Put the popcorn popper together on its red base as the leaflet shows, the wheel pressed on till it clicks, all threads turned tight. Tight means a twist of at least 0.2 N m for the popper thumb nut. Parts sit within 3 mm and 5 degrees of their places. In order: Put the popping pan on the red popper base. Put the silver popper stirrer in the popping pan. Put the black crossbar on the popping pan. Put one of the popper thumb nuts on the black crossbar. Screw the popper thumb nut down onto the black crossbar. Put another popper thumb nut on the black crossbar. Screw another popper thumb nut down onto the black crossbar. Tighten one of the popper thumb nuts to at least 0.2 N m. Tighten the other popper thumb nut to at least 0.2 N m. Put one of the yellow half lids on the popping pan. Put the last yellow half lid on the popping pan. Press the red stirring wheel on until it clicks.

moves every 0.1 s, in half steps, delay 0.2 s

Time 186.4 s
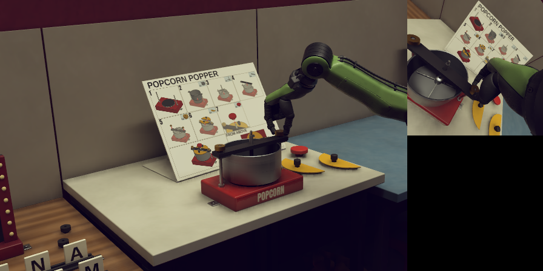C516 R543593578499600505437495577007t505532623i517562625m507545563r490543556e626577551

R510498505489530517500t524541477
R510500505490528519500t526541477
R501498497492522518500
R493496492493516515500t511534482
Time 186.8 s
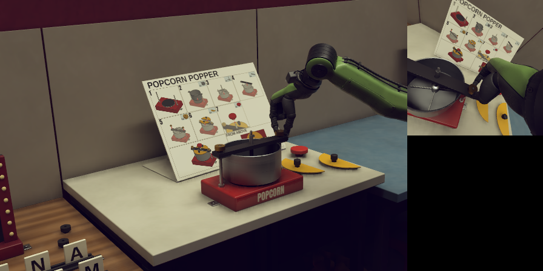C516 R545593579486599498455496589003t507535622i516562625m507545563r490543556e629578552

R485496482495506510500t505518490i508466478
R485496482t506518490
Rt507519489i508464477
Rt507520488i508464477
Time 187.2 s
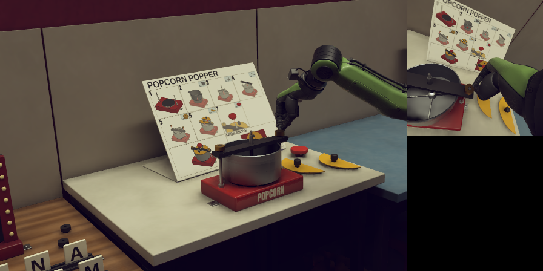C516 R546593581478598496465496594000t513553616i517554623m507545563r490543556e632579554

R485496478499498503500t507520487i508464477
R487498477499502509500
R489498476497504516500t508520487i508463476
R492500478497508520500i509462475
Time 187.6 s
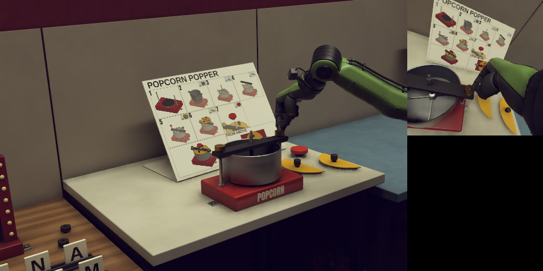C516 R545593581476597496467496594000t511557615i517554624m507545563r490543556e632579554

R494500479493512522500t509516489
R492500479494508519500
R490500478497502510500
R490498480
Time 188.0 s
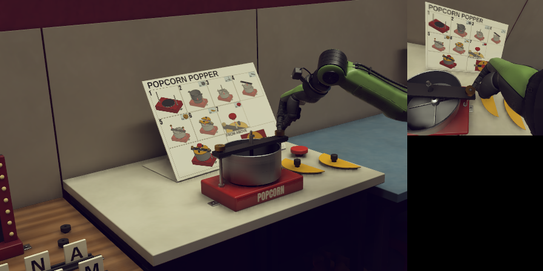C516 R545593581465593496475495597000t509557615i516554624m507546562r490543556e636581555

hold
R496498491502500499500t511517489i509461474
R496498491t510516488i509462475
Ri509463476
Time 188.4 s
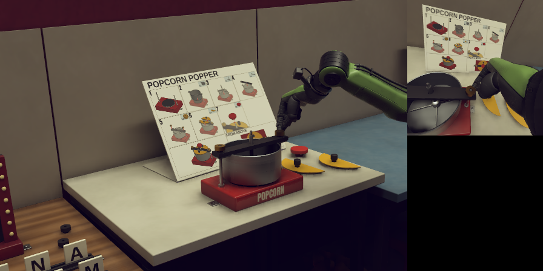C516 R545593581463593496477495597000t509557615i517553624m507546562r490543556e637581555

Rt509516487i509465477
hold
R498498494500500500500t508512491i509470483m500500499r499501498
Rt507505495i508477489m500501498
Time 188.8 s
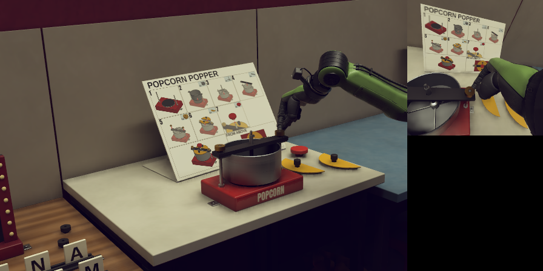C516 R545593582463593497477495597000t508556614i517550623m507546562r490543556e637581556

Rt506499499i504485495m500501498r500501498
Rt505494501i504494499m500501498r500501498
Rt504487504i503502501m500501498r500501498
Rt504487504i503504502m500499501r500500501
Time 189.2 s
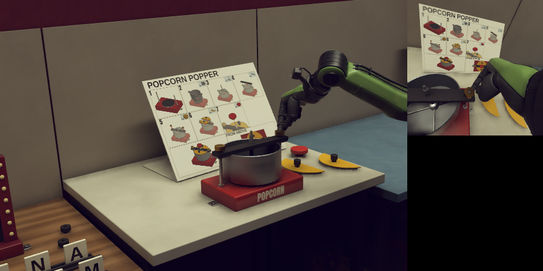C516 R545593582463593497478494597000t508550615i517550625m506547560r490544554e637580556

R496500491m500498504r500499503
Rt502492504i499500500m500498506r500498505
R499500498500500500500t503492505m500499505r500498504
Rt504493505i499498499m500499504r500499503
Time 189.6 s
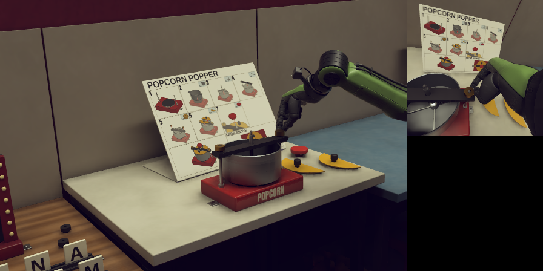C516 R546593582463593497478494597000t510545616i520554627m507545563r490543556e637580556

Rt504493505r500500502
Rt503494504i499499500
Rm500500501r500500501
Rt503492504i499500500m500500501r500499501
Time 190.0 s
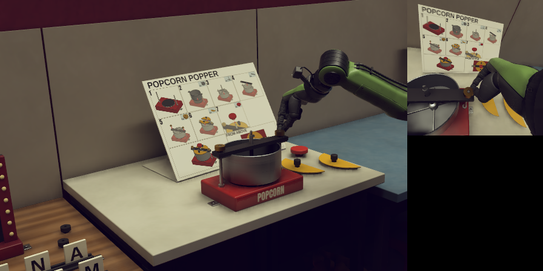C516 R546593582463593497479494598000t511545619i519553626m507544567r490542560e637580556

Rt504484504i499510501m500500504r500499503
Rt503476504i498522502m500500506r500499505
Rt504475504i498522500r500499505
Rt505473505m500500503
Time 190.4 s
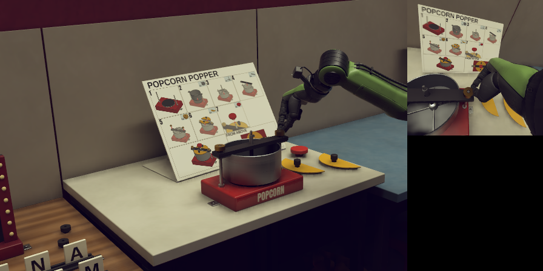C516 R546593583463593497479494598000t510541619i517560628m507544571r490541563e637580556

R496502489t507470505
Rt508467505
Rt510464505i499501499
Rt511461504i499500499
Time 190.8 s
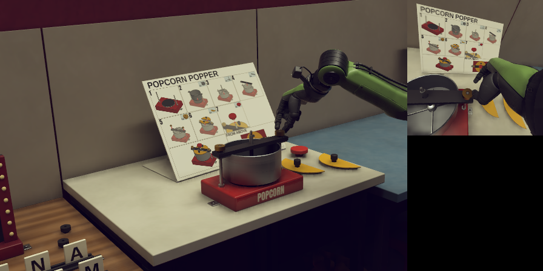C516 R546593583463593497479494598007t511537619i516575626m506544574r490540566e637580556

Rt513460503
R496504482t514459503
Rt514458502
R493504481500498500500t513456501
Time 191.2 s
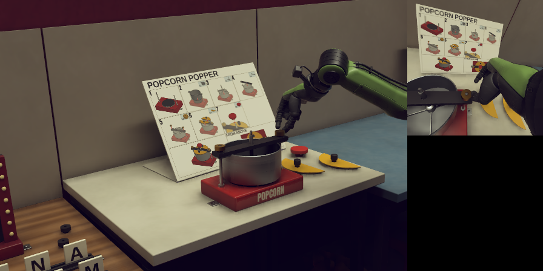C516 R546592584463593497479495598011t512534621i515575625m507544574r490540566e637580556

R492504479t514454500
Rt516454499
Rt511482498
R503500503t495518502
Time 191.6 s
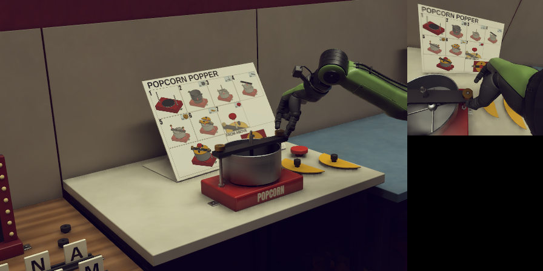C516 R545593582463593496478495597046t520499624i515575625m507544574r490540566e636580556

R509502514500502500500t491527502
R508500510t493522501
Rt495511500
R498498494
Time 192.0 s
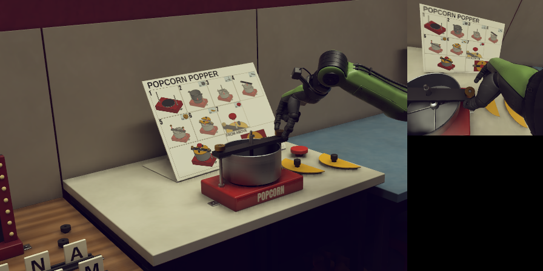C516 R546593582463593497479495598031t518514625i515575625m507544574r490540566e637580556

R499500496
R497500499i500496500
Rt500505500i500495500
R499500498t500501500i500495500
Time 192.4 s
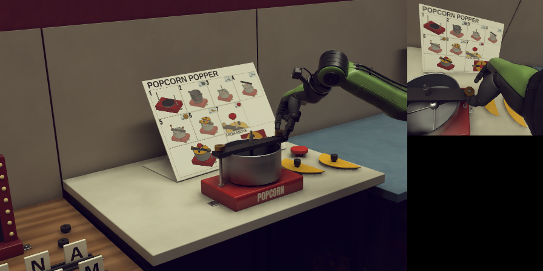C516 R546593582463593497479494598027t515518625i515575625m507544574r490540566e637580556

Ri500495500
Ri500495500
Ri500495500
Ri500495500
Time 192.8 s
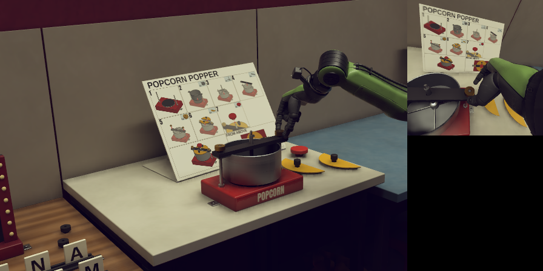C516 R545593582463593497479495598023t514518625i515568626m507544574r490540566e637580556

Ri500494500
Ri500494500
Ri501494500
Ri501494500
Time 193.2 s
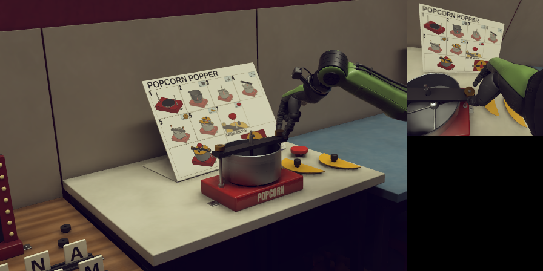C516 R545593582463593497479495598019t514518625i515561626m507544574r490540566e637580556

Ri501494500
Ri501494500
Rt501507499i501495499
Rt502521496i503485493m500500498r500501498
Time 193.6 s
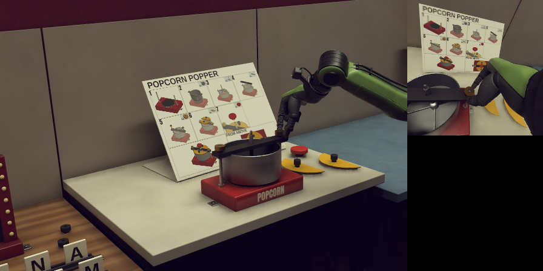C516 R545593582463593497479495598016t514518625i516555626m507544574r490540566e637580556

Rt503533490i505474485m500500497r500500497
Ri504476486m500500497
Rt504534488i505473484m500500497r500500497
Rt504537486i506470481m500500497r500500497
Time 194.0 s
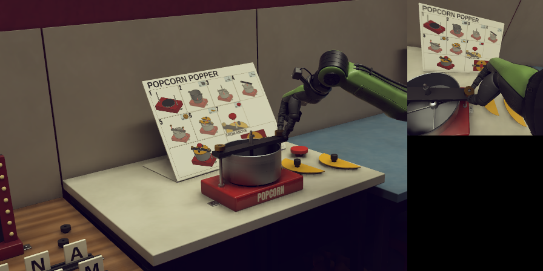C516 R546593582463593497479495598010t515522624i517551625m507544572r490540564e637580556

Rt505541483i507467478m500500497
Rt506544480i508464474m500500497r500501497
R496498500502498499500m500500497
R488498492507486495500t509542480i509464474m500500497r500501497
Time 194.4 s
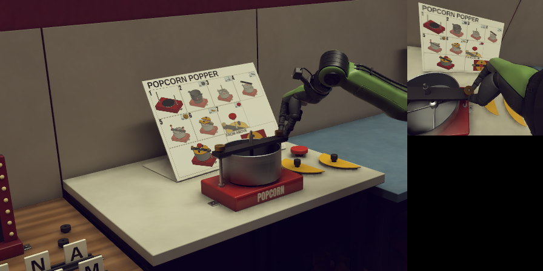C516 R546593581464593497479495598009t514523624i517551624m507544568r490540561e637580556

R486500473510474488500t509525487i508464475m500500497
R488498468513470484500r500501498
R489500472511474485500t510523487i509461472m500501498
R489504476505484492500t509516491i510458470r500501499
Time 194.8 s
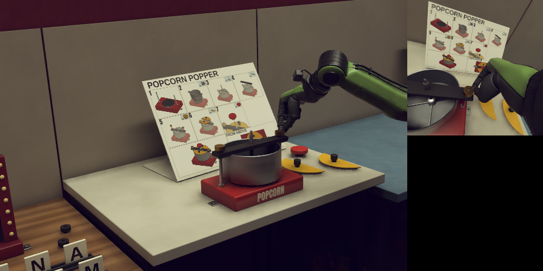C516 R546593582471596499466491593000t510552615i517550625m507544564r490542557e636580555

R495500493499504503500r500501499 B500500500
hold
Rt510517490i510459469
Rt509517489i510461471
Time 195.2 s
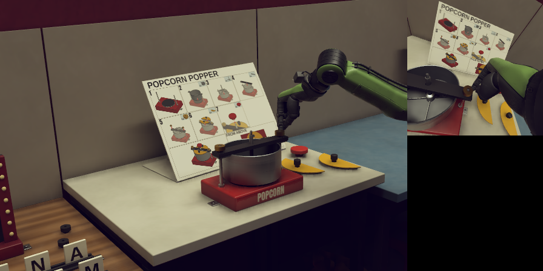C516 R546593583473596500464490593000t509553616i518546624m507545563r490543556e636580556

Rt509517488
R498498494500500500500t508513491i510465476m500501498r500501499
Rt507506496i508471483m500501497r500501498
Rt506499500i507480489r500501498
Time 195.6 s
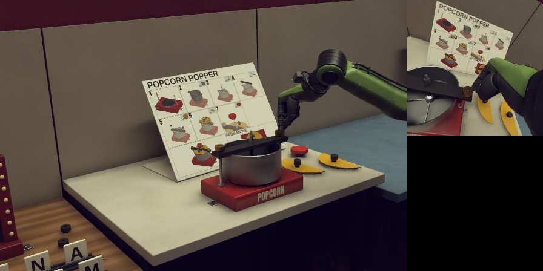C516 R546593583473596500464489593000t509553615i518545623m507545563r490543555e636580556

Rt505492504i504490495m500501498r500501498
Rt504486505i503498499m500501498r500501498
Rt504485506i503501501m500499501r500500501
Rt504486505m500498504r500499503
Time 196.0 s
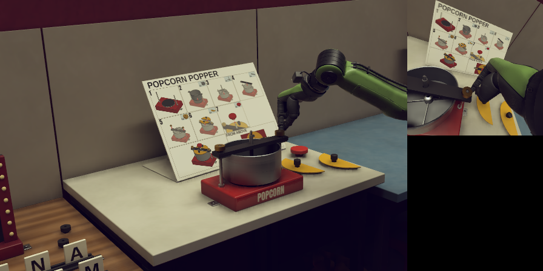C516 R546593583473596501464489593000t508548616i518544623m507547560r490544554e636580556

Rm500498506r500498505
R497500499500500500500m500499505r500498504
Rt502499501i499496498m500499504r500499503
Ri498496498r500500502
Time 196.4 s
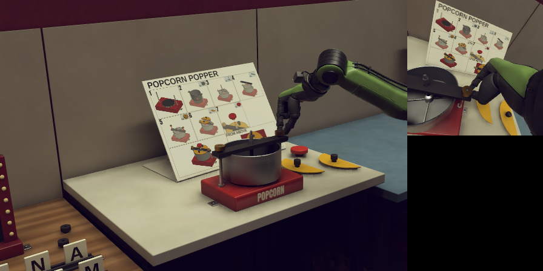C516 R546593583473596501464489593000t511535621i521548625m507544565r490542558e636580556

hold
R499500498500500500500t503500501i499496499m500500501r500500501
hold
Rt503500501
Ri499496499
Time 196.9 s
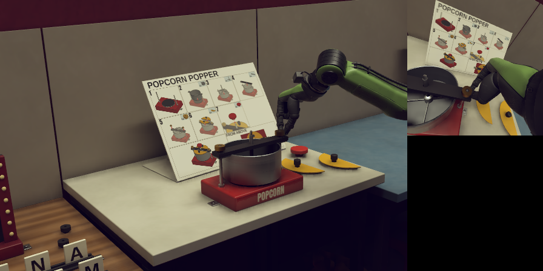C516 R546593583473596501464489593000t511535622i519547624m507544567r490542560e636580556

Rt503500501
Rt503497501i499501500m500500502r500499501
Rt503490502i497518503m500500504r500499504
Rt503485502i497527502m500500506r500499505
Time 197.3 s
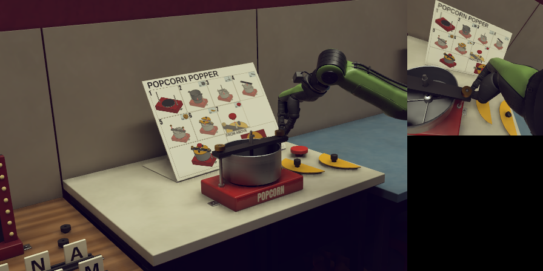C516 R546593583473596501464489593000t512535623i518546624m507544568r490542560e636580556

Rt503484502i497527501r500499504
Rt504483501
Rt505483501r500500501
Rt505486501
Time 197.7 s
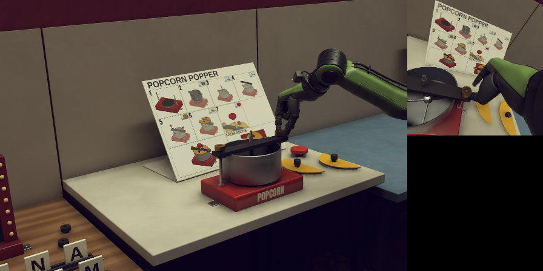C516 R546593583473596501464489593016t512527623i515571626m507543574r490540565e636580556

Rt501496501
Rt499504500
Rt498506500
hold
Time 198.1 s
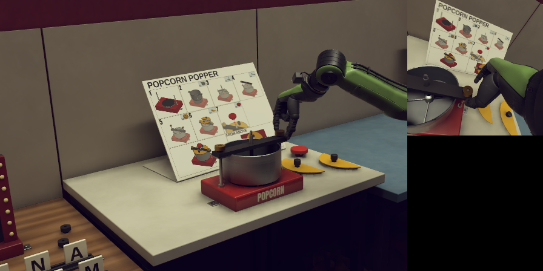C516 R546593583474596501464489593032t517512625i515575626m507544574r490540566e636580556

Rt499503500
Rt499503500
hold
R500498500
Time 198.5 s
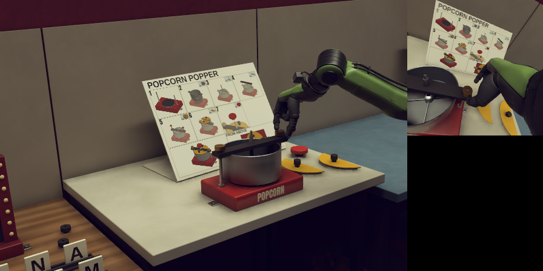C516 R546593583473596501464489593027t515517625i515575626m507544574r490540566e636580556

R497482493t500503499
R494466485500498500500
R494470485504490494500t501500500
R496488489508482488500t500499500
R496500491511476485500
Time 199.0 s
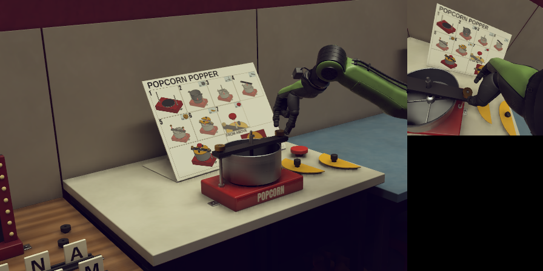C516 R545589581474596501463489592024t515520624i515575626m507544574r490540566e634579556

R497504493513474482500t500499500
R497502493513474482500
R495500493513474482500
R495500493513474484500
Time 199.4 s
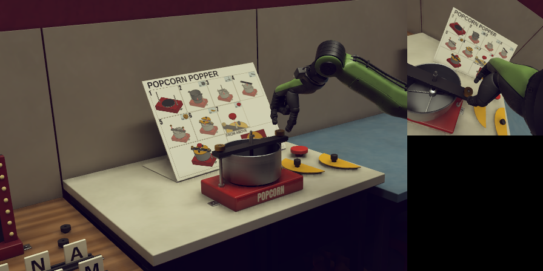C516 R545589580484599506447487584026t515519624i515575626m507544574r490540566e632579554

R496500495513474484500
R498500494515474484500
R498500494515474484500
R495500493513474484500
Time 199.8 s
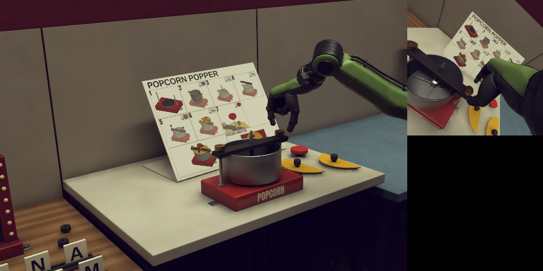C516 R545589579494599514430486570026t515519624i515575626m507544574r490540566e630579553

R495500493513474484500
R496498495513474484500
R497498497515474484500
R495498498514474486500
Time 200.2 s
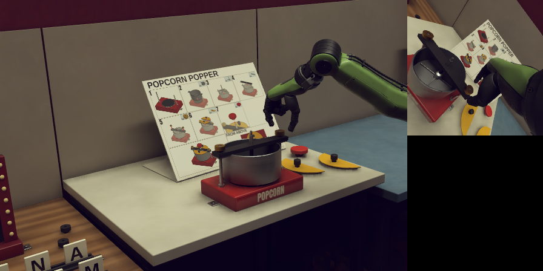C516 R544589578502597524417489554026t515519624i515575626m507544574r490540566e629579552

R495498498514476486500
R497498497512480487500
R497498497509484490500
R497498497506490493500
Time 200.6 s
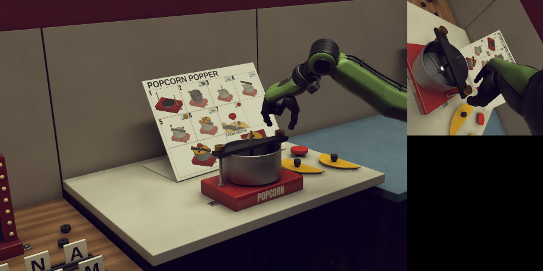C516 R544588578507594535408493538026t515519624i515575626m507544574r490540566e627578550

hold
R500500500
hold
hold
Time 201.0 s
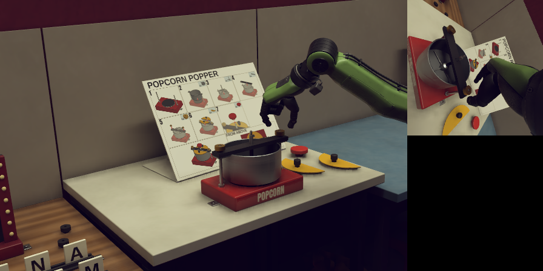C516 R543588578509592538405496531026t515519624i515575626m507544574r490540566e627578550

R500510500500500500500
R500520500500498500500
R501526497
R502522499
R500514500
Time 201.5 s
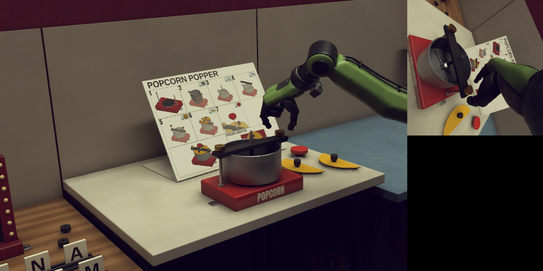C516 R543590578509592538405496531026t515519624i515575626m507544574r490540566e627579550

hold
hold
hold
hold
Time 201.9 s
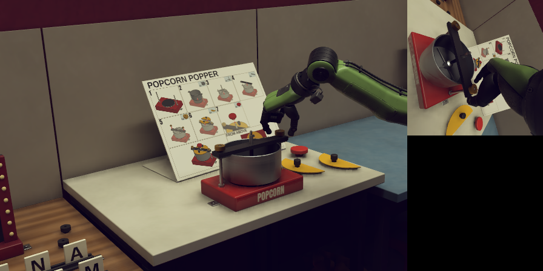C516 R543593578508592538405496531026t515519624i515575626m507544574r490540566e629580550

Rt500503500i500495500
Rt500505500i500494500
Ri500494500
Rt500504500i500493500
Rt500504500i500494500
Rt500504500i500493500
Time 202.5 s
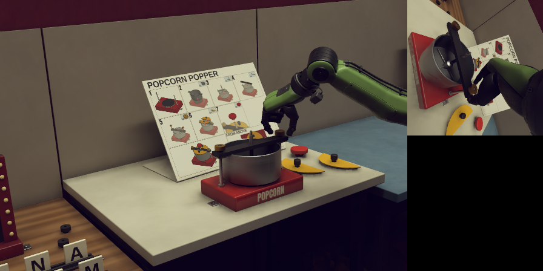C516 R543593578508592538405496531018t515523624i515569626m507544574r490540566e629580550

Rt500504500i501493500
Rt500504500i500498499
Rt499500500i501497499
Rt501515496i503481494m500500499r500500499
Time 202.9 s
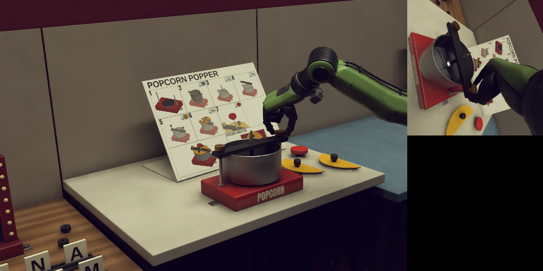C516 R543593578508592538405496531012t515527624i515563627m507544574r490540566e629580550

Rt503531488i506465485m500500497r500500497
Rt506543478i510455473
Ri509457473m500500497r500500497
Ri509456473m500500497r500500497
Rm500500497
Ri510455472m500500497r500501497
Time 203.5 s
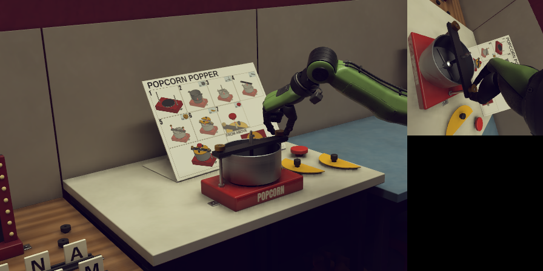C516 R543593578508592538405496531008t514530624i516562626m507544571r490540563e629580550

hold
Rm500500497r500501497
R500498500496506501500
R501498502491514504500m500500497r500501498
R501498504487522505500
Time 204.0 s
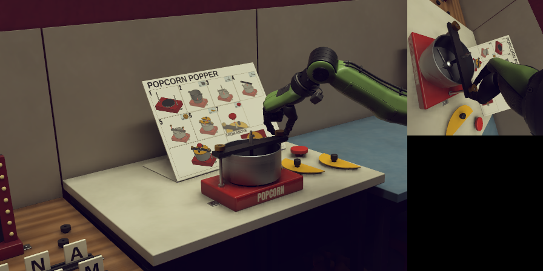C516 R543593578508592538405496531008t514530624i515562626m507544566r490541558e629580550

R501498504484526508500
R501498504482530509500t509541478m500501498r500501499
R502498506482532509500
R504498505483532511500
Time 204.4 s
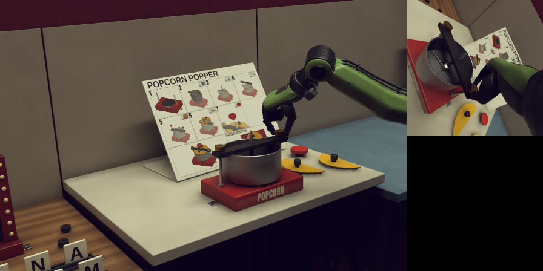C516 R543593578509596527411495546008t511530624i516562626m507544564r490542557e627579550

R504498505485532512500t513542478i509456473
R506498504485530512500
R506498504485532512500t517542478
R506498504486532514500
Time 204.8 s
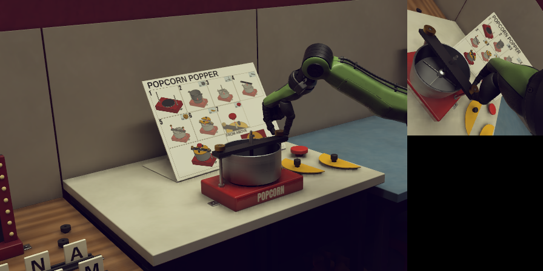C516 R543593578505599515422495563008t507530623i517561626m507545562r490543556e627578550

R508498504486532514500t520542478
R508498504487532516500
R510498505487532518500t523542478i508457474
R510498505487530518500
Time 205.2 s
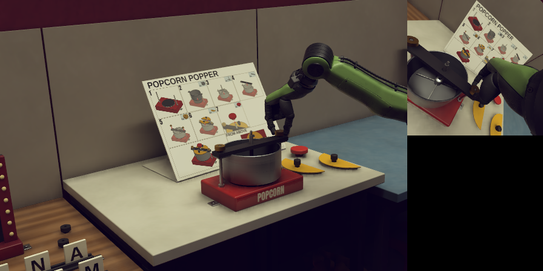C516 R543593578496600503440495580007t504531622i518561626m507545562r490543556e627578551

R509498501490528519500t525541477
R500498496492522518500t522539478
R492496490494516517500t511534481
R483496483t505520489i508463476
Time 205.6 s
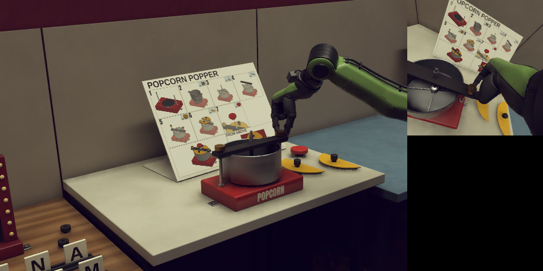C516 R546593580484599497459496591000t511540621i516556624m507545562r490543556e632579554

Rt506520488i509462475
Rt507520488
Rt508520488i509459474
R486496480499498503500t508521487
